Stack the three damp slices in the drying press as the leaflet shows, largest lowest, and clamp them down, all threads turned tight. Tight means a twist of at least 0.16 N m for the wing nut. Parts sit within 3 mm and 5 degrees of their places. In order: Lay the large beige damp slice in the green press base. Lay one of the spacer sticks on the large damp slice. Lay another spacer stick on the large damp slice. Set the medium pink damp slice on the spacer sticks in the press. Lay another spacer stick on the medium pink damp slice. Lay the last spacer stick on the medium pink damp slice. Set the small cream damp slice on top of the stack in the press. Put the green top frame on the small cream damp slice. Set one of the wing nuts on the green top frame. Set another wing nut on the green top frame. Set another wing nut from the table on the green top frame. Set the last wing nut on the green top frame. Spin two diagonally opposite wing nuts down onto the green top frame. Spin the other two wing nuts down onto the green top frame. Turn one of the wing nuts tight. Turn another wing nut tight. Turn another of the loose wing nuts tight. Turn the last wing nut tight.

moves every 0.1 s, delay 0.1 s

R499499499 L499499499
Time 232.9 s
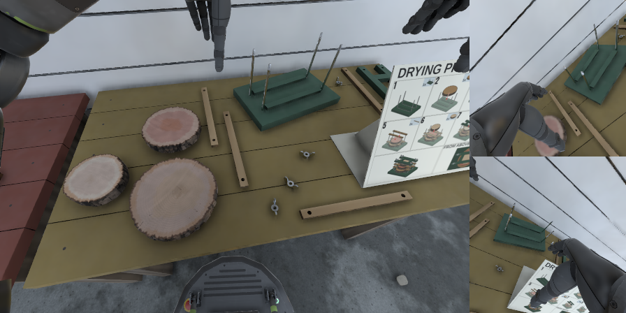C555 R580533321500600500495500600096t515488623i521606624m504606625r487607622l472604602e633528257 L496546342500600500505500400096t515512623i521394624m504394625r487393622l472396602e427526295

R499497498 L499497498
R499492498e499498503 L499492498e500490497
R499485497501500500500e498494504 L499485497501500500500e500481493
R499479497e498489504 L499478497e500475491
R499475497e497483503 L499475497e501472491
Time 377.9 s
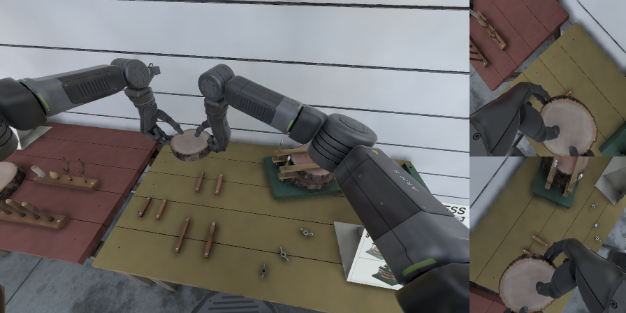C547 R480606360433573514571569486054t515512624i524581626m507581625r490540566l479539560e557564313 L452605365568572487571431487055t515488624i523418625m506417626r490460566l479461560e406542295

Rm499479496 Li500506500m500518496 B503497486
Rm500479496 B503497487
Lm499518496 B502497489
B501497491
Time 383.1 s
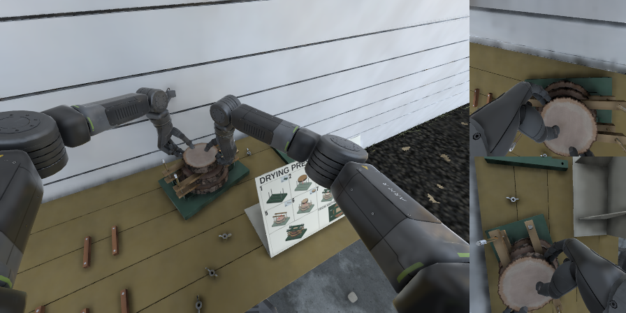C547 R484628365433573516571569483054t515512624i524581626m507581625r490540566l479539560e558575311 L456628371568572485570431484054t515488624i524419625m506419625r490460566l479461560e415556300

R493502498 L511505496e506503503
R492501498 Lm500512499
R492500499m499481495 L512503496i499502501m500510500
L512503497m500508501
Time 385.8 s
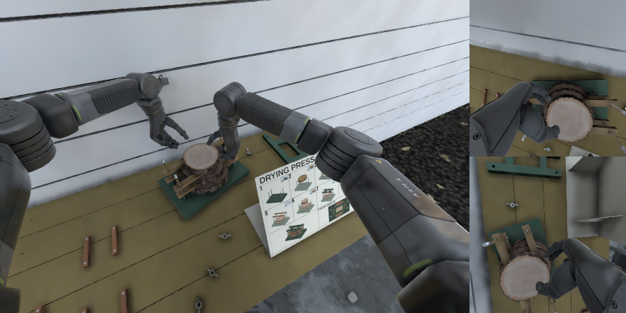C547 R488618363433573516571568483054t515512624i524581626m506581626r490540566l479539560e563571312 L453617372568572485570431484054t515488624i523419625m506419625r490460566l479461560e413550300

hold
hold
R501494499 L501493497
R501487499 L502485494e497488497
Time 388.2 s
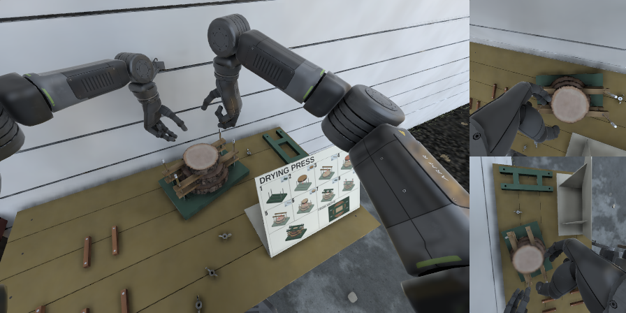C547 R488582363433573516571568483054t515512624i524581626m506581626r490540566l479539560e560551314 L455602366568572485570431484054t515488624i523419625m506419625r490460566l479461560e408541296

B501499498
B504494490
R502499499 B508487477
L504499501 B512479464
B516471451
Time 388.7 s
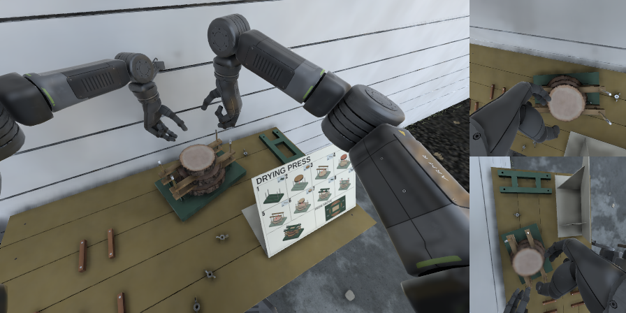C547 R488582364434573516571568483054t515512624i524581626m506581626r490540566l479539560e562551315 L456602366568572486570430484054t515488624i523419625m506419625r490460566l479461560e410541297

B520465442
B523460433
B524456427
B524454424
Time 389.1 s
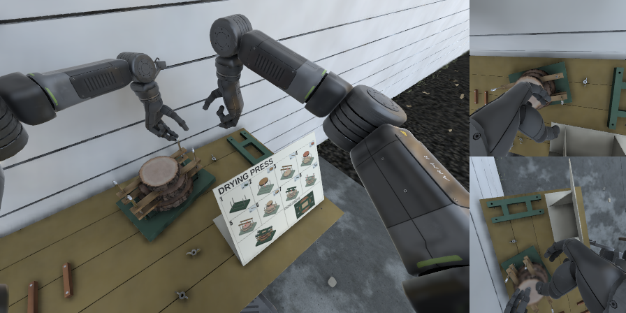C547 R489582364433573516571568483054t515512624i524581626m506581626r490540566l479539560e562551314 L456602366568572485570431484054t515488624i523419625m506419625r490460566l479461560e410541296

B524454423
B524456425
B523458429
B521462436
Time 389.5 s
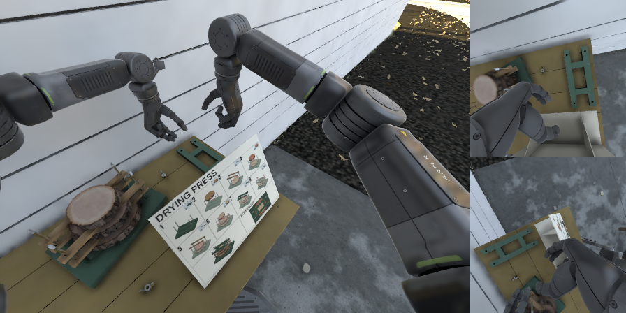C547 R488582363433573516571568483054t515512624i524581626m506581626r490540566l479539560e561551313 L455602365568572485570431484054t515488624i523419625m506419625r490460566l479461560e408541295

B518468446
B515474456
B511481468
B506489481
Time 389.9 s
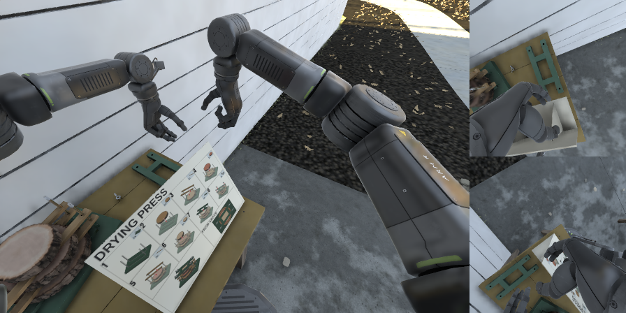C547 R487582363433573516571569483054t515512624i524581626m506581626r490540566l479539560e560550313 L455602365568572485570431484054t515488624i523419625m506419625r490460566l479461560e407541295

hold
hold
hold
hold
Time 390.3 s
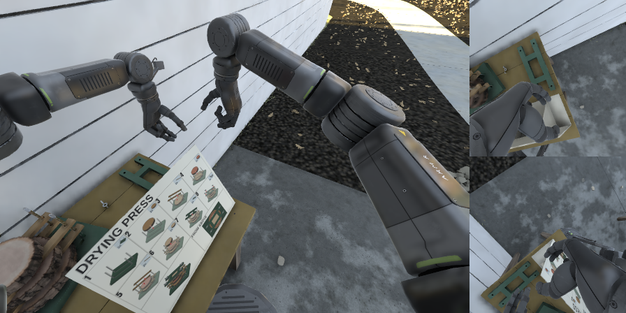C547 R487582363433573516571569483054t515512624i524581626m506581626r490540566l479539560e560550314 L455602365568572485570431484054t515488624i523419625m506419625r490460566l479461560e407541295

hold
hold
hold
hold
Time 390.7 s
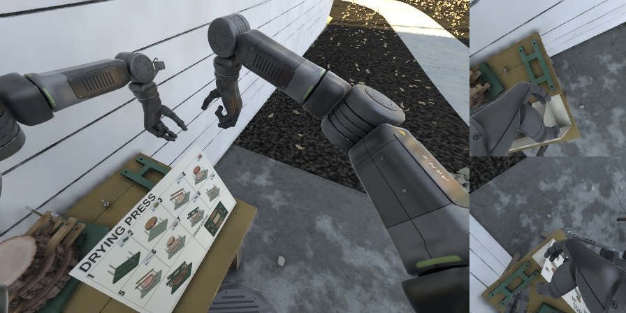C547 R488582363433573516571568483054t515512624i524581626m506581626r490540566l479539560e561550314 L455602366568572485570431484054t515488624i523419625m506419625r490460566l479461560e408541296

hold
hold
hold
R508499498500496499500 L498503499501504502500t500503500i500497500m500496500
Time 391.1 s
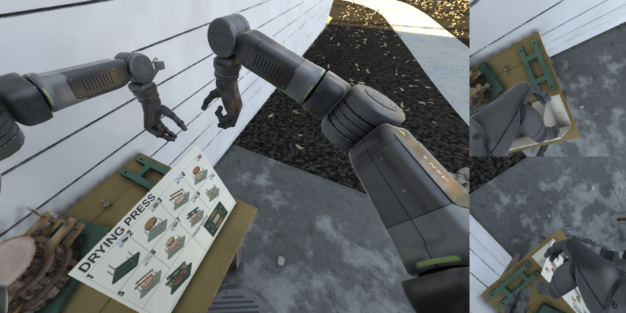C547 R488582363433573516571568483054t515512624i524581626m506581626r490540566l479539560e561551314 L455602366568572485570431484054t515488624i523419625m506419625r490460566l479461560e408541296

R516500496500491498500e513496499 L494508498502509503500
R528500492500483496500e525488498 L488515498503516506500
R537500489501476495500e534484496 L483521497505521508500
R545500487501470494500e537488495 L478526497506527511500
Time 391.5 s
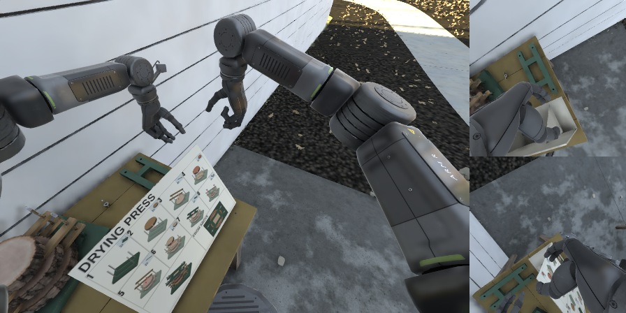C547 R493583362434575508574566491054t515512624i524581626m506581626r490540566l479539560e566549314 L452605365563575479570434475060t515490624i523416625m506415625r490460566l479461560e408542296

R549502486501466493500 L475531495507530512500
R550501485501465492500 L474531496509532511500
R550501485502465492500 L474532495510532510500
R549501485503465493500 L473532494511532509500
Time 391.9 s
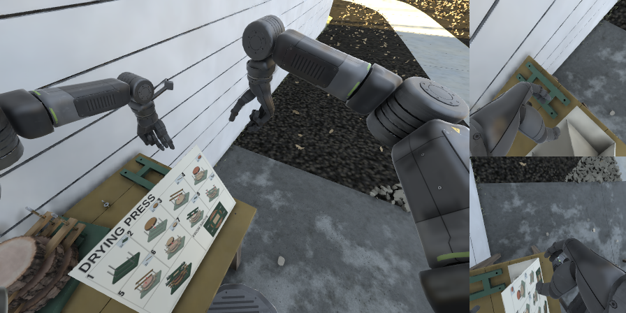C547 R512584356444581482576559526054t515512624i524581626m506581626r490540566l479539560e581546311 L441618364540585466563448442060t515491624i523416625m506415625r490460566l479461560e405546295

R549501484504465493500 L474531494512531507500
R550502484505465494500 L473532493512531506500e479511484
R549502484506465494500e541499478 L473531493513531505500
R550502483506465495500 L472532493513532504500
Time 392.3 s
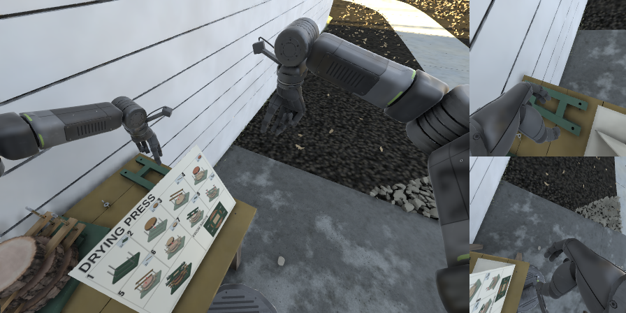C547 R532585350465587465560550563054t515512624i524581626m506581626r490540566l479539560e597547305 L430631362516593468535464413060t515491624i523416625m506415625r490460566l479461560e396551289

R549500482507465496500 L472532493514532502500
R548501482507465497500 L472532493514532500500
R548502483507465498500 L473532492514531498500
R548502483507466499500 L475530493512528498500
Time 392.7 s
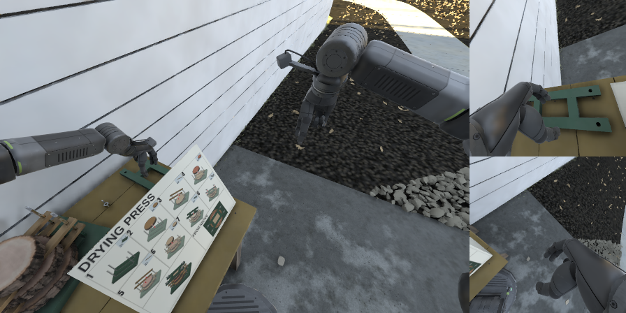C547 R552586344488592462525540588054t515512624i524581626m506581626r490540566l479539560e615548294 L418644360501598482494482402060t515491624i523416625m506415625r490460566l479461560e387558280

R547501483507467500500 L479526495511525498500
R547501482507467500500 L485520497509519499500
R549502481507466501500 L489515498507514499500
R548502482507467502500 L495508499504508500500
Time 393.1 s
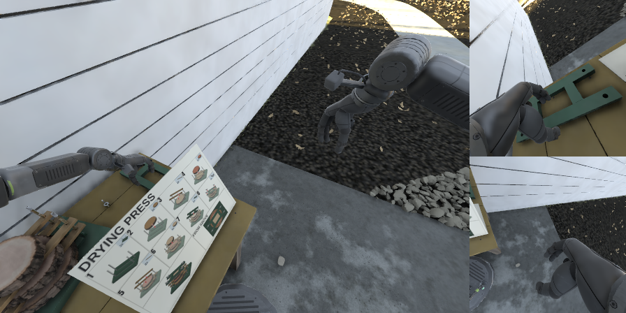C547 R572587338504595470483531594054t515512624i524581626m506581626r490540566l479539560e630551277 L409656359500600496461497408060t515491624i523416625m506415625r490460566l479461560e383568273

R544501484506470502500
R535501487505476502500 L501499499501501500500
R523501491504484501500 L501499499
R512500495502491500500
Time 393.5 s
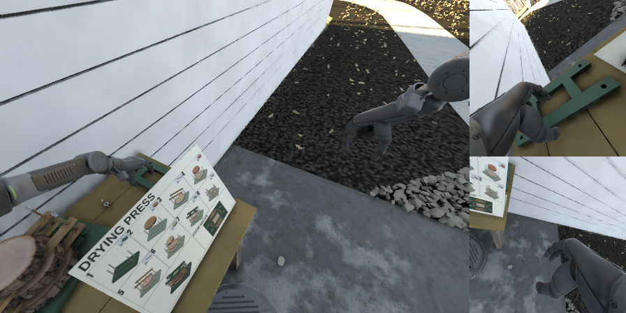C547 R589588333512598481446522581054t515512624i524581626m506581626r490540566l479539560e638553260 L408658359500600500454500411060t515491624i523416625m506415625r490460566l479461560e383572272

hold
R500499499
hold
hold
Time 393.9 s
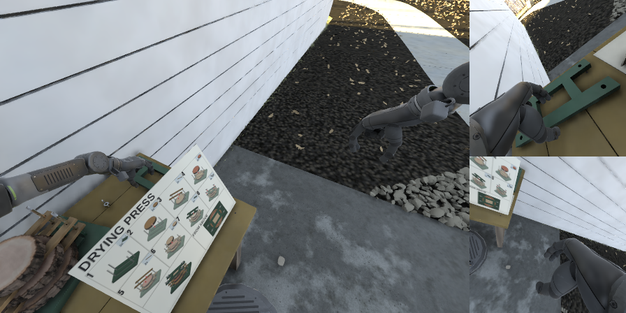C547 R592588332513598484440521577054t515512624i524581626m506581626r490540566l479539560e639553257 L408658359500600500454500411060t515491624i523416625m506415625r490460566l479461560e383572272

hold
hold
R499499498
hold
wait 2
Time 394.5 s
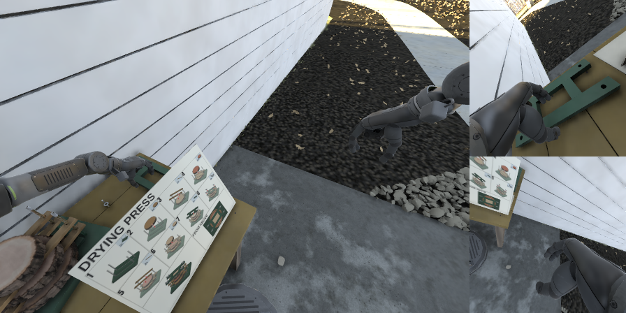C547 R592588332513598484440521577054t515512624i524581626m506581626r490540566l479539560e639553257 L408658359500600500454500411060t515491624i523416625m506415625r490460566l479461560e383572272

L500507499t500494500i500504500m500504500
L500515499i500505500m500505500
L500519498t500494500m500505500
L500516499t500496500i500505500m500505500
L499513499t500496500i500505500m500505500
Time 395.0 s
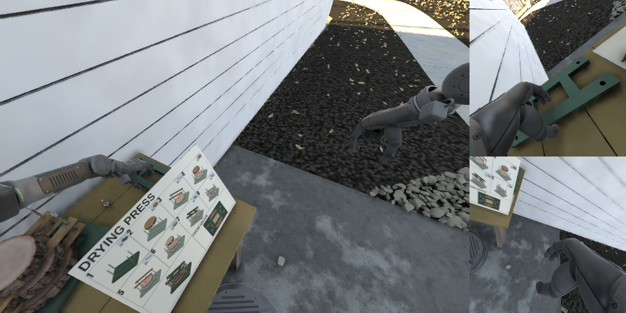C547 R592588332513598484440521577054t515512624i524581626m506581626r490540566l479539560e639553257 L408663359500600500454500411051t515485624i523420625m506419625r490460566l479461560e385575272

L500510499i500505500m500505500
L500507499t500497500i500505500m500505500
L500504499t500497500i500505500m500505500
Lt500496500i500505500m500505500
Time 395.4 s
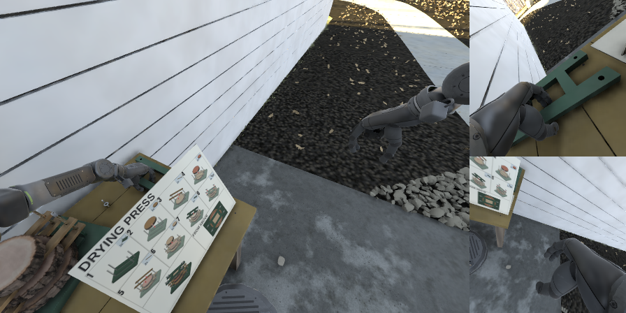C547 R592588332513598484440521577054t515512624i524581626m506581626r490540566l479539560e639553257 L408668359500600500454500411041t515482624i523426625m506426625r490460566l479461560e386579273

Li500505500m500505500
Lt500496500i500505500m500505500
Lt500496500i500505500m500505500
Lt500496500i501500500m501500500
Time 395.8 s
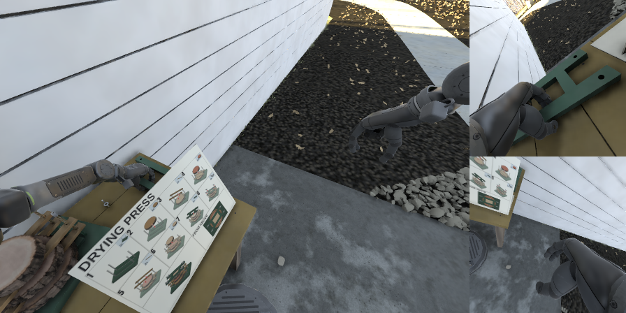C547 R592588332513598484440521577054t515512624i524581626m506581626r490540566l479539560e639553257 L408668359500600500454500411031t515478624i523432626m506431625r490460566l479461560e386579273

Lt500499500i500499500m500499500
Lt501490498i499507498m500506498r500500499l500500499
Lt502479494i498513497m499512496r500500497l501500497
Lt503470490i498517495m499516494
Lt503471489r500500497
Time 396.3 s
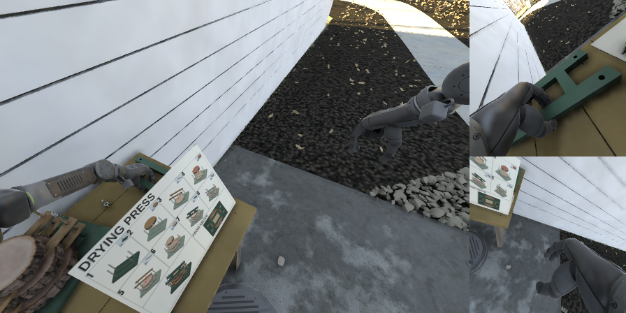C547 R592588332513598484440521577054t515512624i524581626m506581626r490540566l479539560e639553257 L408668359500600500454500411025t515475624i523434625m506434625r490460565l479461559e386579273

Lt503469489i498516495m500515494r500500497l501500497
L500495499r500500497
L499489498500499500500r500500497
L498480496500497500500r500500497l500500498
